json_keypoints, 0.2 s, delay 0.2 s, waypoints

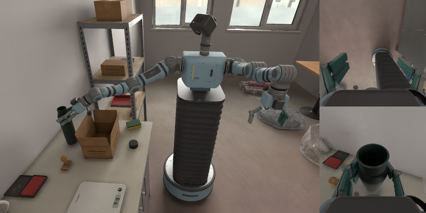R 430 -806 1097, 31 -80 -51, -93 -36 1, 63. L 553 210 1210, 0 0 -100, 0 -100 0, 120. Camera 1231 -205 1695, -85 -6 -53, -7 100 0
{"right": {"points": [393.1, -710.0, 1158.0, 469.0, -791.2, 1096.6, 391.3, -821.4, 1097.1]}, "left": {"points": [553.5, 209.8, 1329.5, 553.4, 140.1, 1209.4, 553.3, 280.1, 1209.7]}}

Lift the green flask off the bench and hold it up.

{"right": {"points": [406.3, -668.0, 1277.4, 483.9, -749.4, 1225.8, 430.9, -778.8, 1227.9]}, "left": {"points": [552.7, 212.4, 1329.4, 552.8, 142.4, 1209.4, 552.7, 282.4, 1209.4]}}
